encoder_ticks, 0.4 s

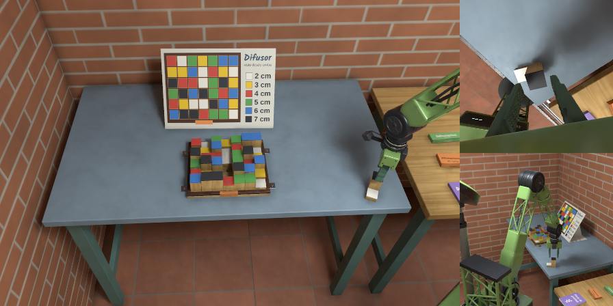R joints 8 17 136 0 26 -38, 550 -66 86, 0 0 -100, 51 -86 0, 50. Torso joints 541. Base. Camera 221 805 1074, 52 -41 -75, -61 -80 1
2135,2241,3600,2044,2348,1615,50,541,0,0,2048

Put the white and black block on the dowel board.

2134,2257,3609,2043,2323,1618,50,541,0,0,2048
